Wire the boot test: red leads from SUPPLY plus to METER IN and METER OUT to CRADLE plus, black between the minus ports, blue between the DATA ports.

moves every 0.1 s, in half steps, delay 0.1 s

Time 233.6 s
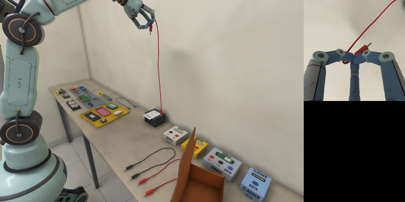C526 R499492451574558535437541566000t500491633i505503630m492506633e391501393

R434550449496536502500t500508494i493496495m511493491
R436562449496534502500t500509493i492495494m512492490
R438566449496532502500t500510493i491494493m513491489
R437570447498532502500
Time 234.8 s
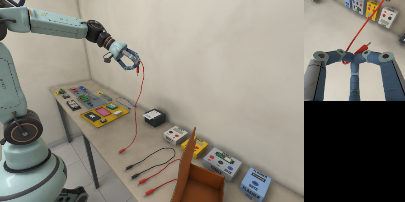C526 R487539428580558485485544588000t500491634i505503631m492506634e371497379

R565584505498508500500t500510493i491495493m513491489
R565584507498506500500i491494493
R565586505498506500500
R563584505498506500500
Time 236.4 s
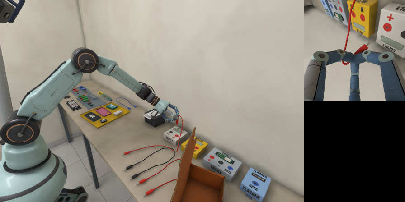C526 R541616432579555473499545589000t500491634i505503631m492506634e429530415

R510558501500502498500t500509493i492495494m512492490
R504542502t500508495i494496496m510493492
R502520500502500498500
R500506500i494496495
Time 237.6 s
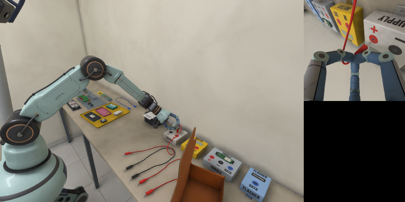C526 R542630432578558475499541591000t500492634i505503631m492506634e435539418

hold
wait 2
R498502500
R494506498
R496508498
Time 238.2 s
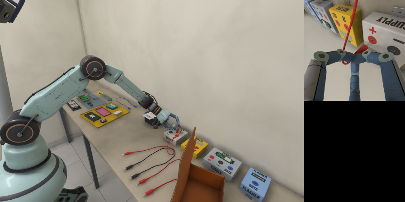C526 R542630432577559475498541591000t500492634i505503631m492506634e435539417

R500506500
R504506502
R506506502
R504506502
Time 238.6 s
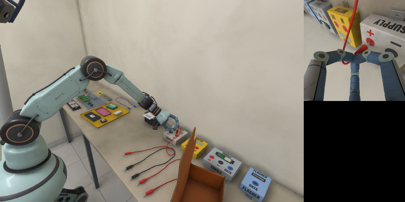C526 R542632432577559475498541591000t500492634i505503631m492506634e436539418

R502508500
R500510500t500509494i493495495m512492491
R500500500t500510493i491494493m513491489
hold
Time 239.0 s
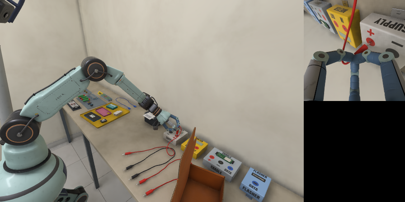C526 R542632432577558475499541591000t500491634i505503631m492506634e436540418

hold
hold
hold
hold
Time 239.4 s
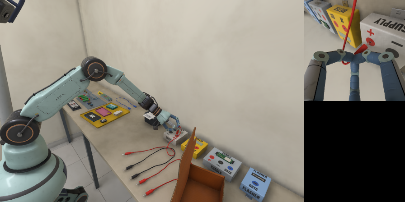C526 R542632432577559475498541591000t500491634i505503631m492506634e436540418

Rt500508494i494496495m510493492
R500498502
R500496502
hold
R498498500
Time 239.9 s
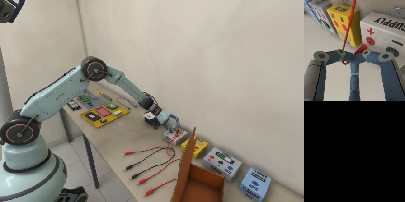C526 R542632432577559475498541591000t500491634i505503631m492506634e436540418

R498502500
R500504502
R500506500
R500506500
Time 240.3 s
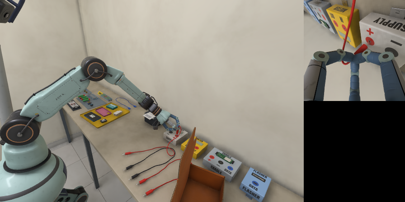C526 R542632433577559475498541591000t500491634i505503631m492506634e436540418

R500506500
R500504500
R500506500
R500506500i493496495m511493491
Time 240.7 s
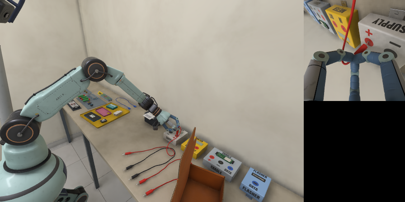C526 R542633433577559475499541591000t500491634i505503631m492506634e436540418

R500506500t500509493i492495494m512492490
Rt500510493i491494493m513491489
R500500500t500511492i490494492m514491488
hold
hold
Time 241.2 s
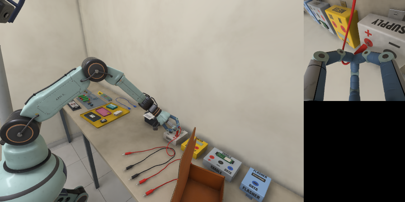C526 R542633433577559475499541591000t500491634i505503631m492506634e436541418

hold
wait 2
R500506498t500509494i493495495m511492491
R500510496t500508494i494496495
R498514498i493496495
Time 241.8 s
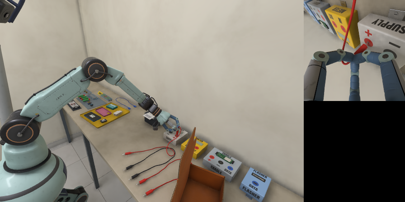C526 R542633433577558475499541591000t500491634i505503631m492506634e436541418

R500516500t500510493i492495494m512492490
R500516500i491494493m514491489
R500518498t500511492i491494492m514491488
R500520500
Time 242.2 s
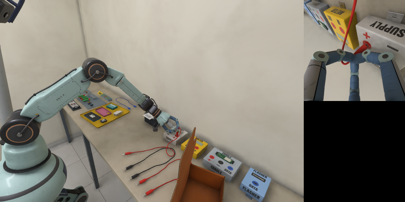C526 R542635432577558475499541591000t500491634i504503631m491505634e437542419

R500524500
R500526500
R502526498
hold
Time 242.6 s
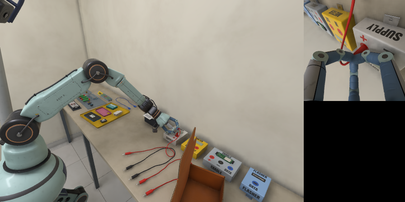C526 R542637432578558475499541591000t500490634i504502630m491504634e438543419

hold
R504514500
R504508500
R504502500
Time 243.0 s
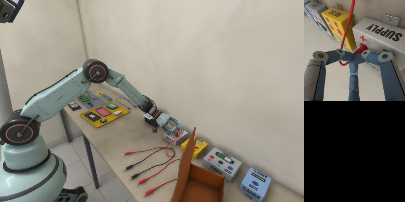C526 R542637432577558475499541591000t500490634i504502630m491504634e438543419

R504496498
R504494500
R502492500
hold
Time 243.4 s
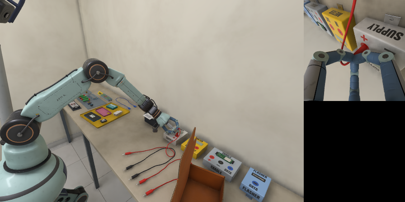C526 R542637432577559475498541591000t500491634i504503631m492505634e437542419

R502494500
hold
hold
R500500500
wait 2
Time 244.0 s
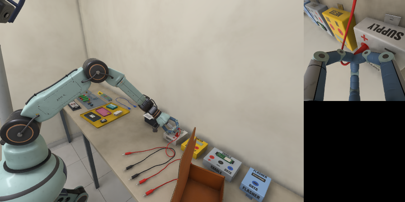C526 R542636432577559475498541591000t500491634i505503631m492506634e437542419

hold
Rt500510492i491494493m513492489
Rt500504495i497498497m507495493
Rt500497497i505502500m499500497
Rt500493499i509504502m495502499
Rm494502499
Rt500495501i506504502
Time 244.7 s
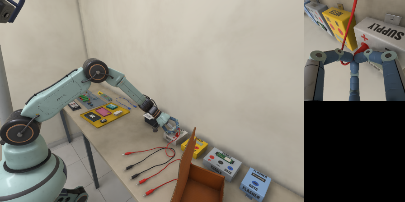C526 R542636432577559475498541591008t500487632i509505631m490506632e437542419

Rt500498500m498501500
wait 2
Rt500501500
hold
Ri500499500
hold
R494494502500502502500t500495500i504502500m496503500
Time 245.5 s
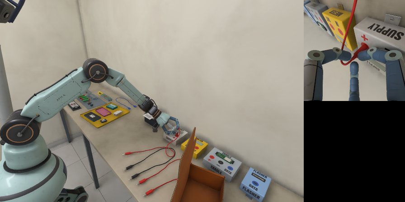C526 R542636432577559475498541591015t500485633i514508633m487508632e437542419

R482480505502506506500
R465466513505512512500
R445458519506518520500t500498500
R435458519510522523500
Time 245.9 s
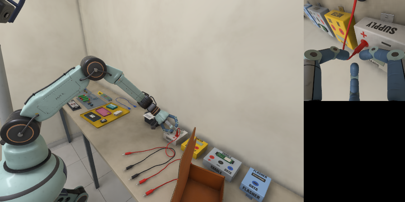C526 R538633434573562473501539592023t500480633i517510633m483510632e434538419

R439468515512526523500
R448482504512530521500
R459498491509532515500
R468506483509532511500
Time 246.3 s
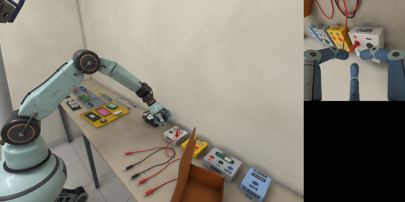C526 R524626436557575466513532594025t500480633i518510633m483511632e428532419

R470510478509534511500
R468508479507534513500
R468508477507534513500
R468510477507532511500
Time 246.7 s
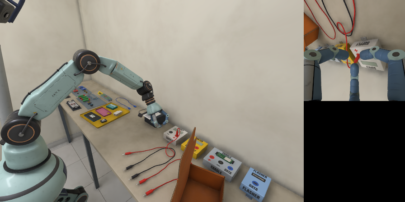C526 R517628432540582460534528590025t500480633i518510633m483511632e429532418

R468510477509532511500
R468510475509534513500
R468508475507534513500
R468510475507532513500
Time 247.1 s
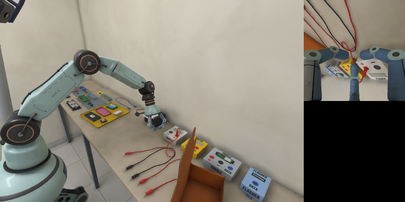C526 R509630426522588458553526581025t500480633i518510633m483511632e430532417

R468510475509532513500
R468510475509532513500
R470510474509532515500
R470510476509532515500
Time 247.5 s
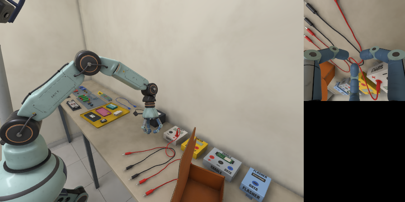C526 R501633421504592460568527568025t500480633i518510633m483511632e432532413

R470510476509532513500
R470508476509532513500
R472508474509532515500
R470510474509532515500
